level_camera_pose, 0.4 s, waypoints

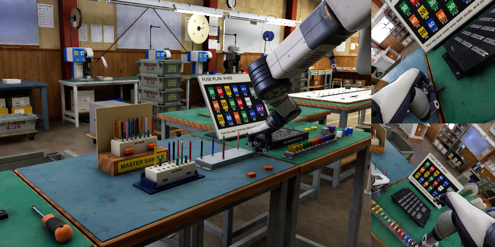R 547 51 1380, 0 100 0, -80 0 59, 96, tips 15 -12 123, 21 106 124, 4 106 125, -13 107 122, -28 104 102. L 286 367 1244, -4 100 4, 71 6 -70, 0, tips 18 -36 105, 19 -52 107, 7 -44 67, -10 -40 59, -21 -40 53. Base. Camera 372, 0 20 98, 100 -2 0
R637513595500600500420500559096t500500500i500500500m500500500r500500500l500500500 L572592561496600504571506430000t500500500i500500500m500500500r500500500l500500500 B500500500

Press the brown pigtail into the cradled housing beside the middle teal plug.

L570587560496600504570506428000t500496499i500504498m500500497r500499497l500499498
